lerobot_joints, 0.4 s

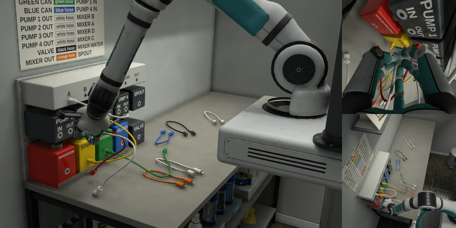R joints -11 45 108 72 -34 30, 700 -13 202, 61 -43 -67, -28 -91 32, 11, tips 0 -13 143, 19 -6 147, 7 10 143, -8 12 143, -15 -6 143. Torso joints 878. Base. Camera -107 931 641, 45 -84 -29, -88 -48 3
{"j1.pos": -10.8, "j2.pos": 45.2, "j3.pos": 108.3, "j4.pos": 72.4, "j5.pos": -33.9, "j6.pos": 29.5, "grip.pos": 7, "thumb_x.pos": 0.0, "thumb_y.pos": -13.3, "thumb_z.pos": 142.8, "index_x.pos": 19.2, "index_y.pos": -6.3, "index_z.pos": 146.5, "middle_x.pos": 7.2, "middle_y.pos": 9.5, "middle_z.pos": 142.5, "ring_x.pos": -8.4, "ring_y.pos": 12.4, "ring_z.pos": 142.9, "little_x.pos": -14.6, "little_y.pos": -6.5, "little_z.pos": 143.2, "t1.pos": 878.3, "forward.pos": 0.0, "left.pos": 0.0, "turn_left.pos": 0.0}

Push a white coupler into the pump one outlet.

{"j1.pos": -9.4, "j2.pos": 48.4, "j3.pos": 103.9, "j4.pos": 71.1, "j5.pos": -33.0, "j6.pos": 29.0, "grip.pos": 0, "thumb_x.pos": 0.0, "thumb_y.pos": -0.4, "thumb_z.pos": 134.7, "index_x.pos": -9.0, "index_y.pos": 2.7, "index_z.pos": 127.0, "middle_x.pos": -4.7, "middle_y.pos": -7.3, "middle_z.pos": 128.3, "ring_x.pos": 3.6, "ring_y.pos": -5.3, "ring_z.pos": 128.8, "little_x.pos": 6.1, "little_y.pos": 2.5, "little_z.pos": 129.1, "t1.pos": 878.3, "forward.pos": 0.0, "left.pos": -0.1, "turn_left.pos": 0.0}
